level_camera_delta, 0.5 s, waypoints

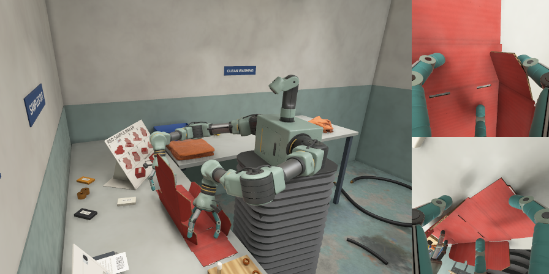R -206 653 1111, 15 89 -43, 73 19 65, 98, tips 0 -56 147, 49 28 147, -51 29 147. L -17 669 802, -22 91 -36, -46 -42 -78, 119, tips 0 67 146, 60 -32 147, -59 -34 147. Base. Camera 701, 0 33 94, 100 -2 0

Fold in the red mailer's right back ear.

R496501496497499500501t500499500i501501500m501500500 L500508499499500500503t500498501i497491500m497497500 B500500500
